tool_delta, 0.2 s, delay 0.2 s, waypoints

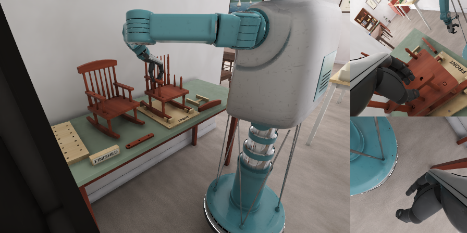R 613 802 970, 50 75 -45, -55 67 50, 24, tips 15 19 124, 16 74 126, 6 43 74. L -99 308 959, 0 100 3, -71 2 -70, 18, tips 15 -28 124, 23 -61 125, 7 -61 125. Base. Camera 1260, 0 49 87, 100 0 0

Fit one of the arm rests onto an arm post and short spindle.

R500500500500500500501t500500501i500500500m500500501 L500500504500499501485t502477493i499510497m499511495 B500500500
